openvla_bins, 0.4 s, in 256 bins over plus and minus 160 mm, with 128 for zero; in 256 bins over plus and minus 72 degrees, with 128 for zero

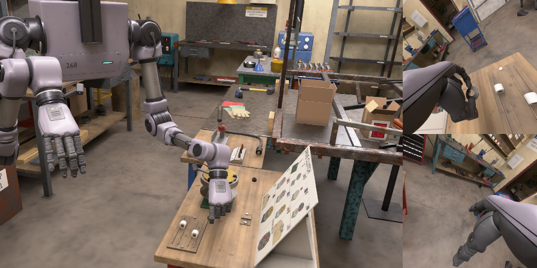R -314 64 851, -4 93 36, 58 32 -75, 96, tips 15 -12 123, 26 105 124, 5 106 125, -16 106 122, -40 102 103. L 41 289 1200, -3 93 36, -5 -36 93, 14, tips 16 -26 109, 22 -64 110, 5 -45 63, -12 -43 56, -28 -40 50. Base. Camera 778, 4 -93 -36

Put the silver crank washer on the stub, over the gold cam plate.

128 128 128 128 128 128 255 128 128 128 128 128 128 128 128 128 128 128 128 128 128 128 139 69 181 129 98 117 0 128 128 128 128 128 128 128 128 128 128 128 128 128 128 128 128 128 128
